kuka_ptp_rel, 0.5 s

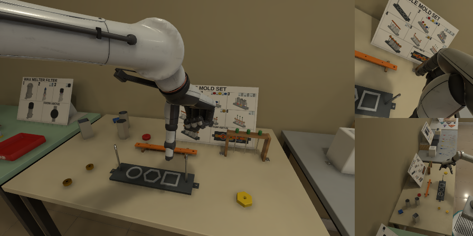R joints 25 -14 114 5 55 -49, 522 -133 219, 0 0 -100, 100 0 0, 97, tips 21 -16 175, 22 143 178, 9 62 105, -14 57 93, -30 55 85. Torso joints 370. Base. Camera 157 -332 495, 77 46 -44, 51 -86 -2

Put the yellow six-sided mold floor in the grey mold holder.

PTP_REL {A1 2.93, A2 3.47, A3 -1.32, A4 1.79, A5 -2.09, A6 -1.36}
GRIP(86.7)
SET_thumb({thumb_x 0.2, thumb_y 8.9, thumb_z 1.0})
SET_index({index_x 0.0, index_y -13.4, index_z 2.0})
